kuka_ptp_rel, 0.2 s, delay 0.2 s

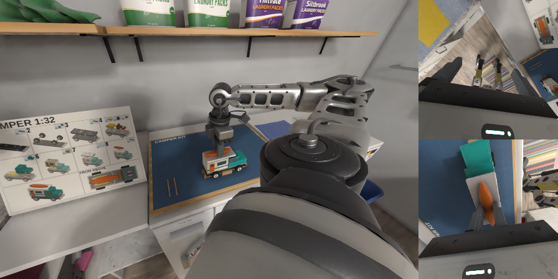R joints 77 105 -78 126 -88 87 -30, 268 -428 130, 0 0 -100, -78 62 0, 22. L joints 133 22 -113 79 -51 94 -129, 457 102 344, 0 0 -100, 0 -100 0, 110. Torso joints 432. Base. Head -58 36. Camera 86 -74 471, 43 -69 -59, -85 -53 0

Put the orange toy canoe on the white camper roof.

R: GRIP(34.5)
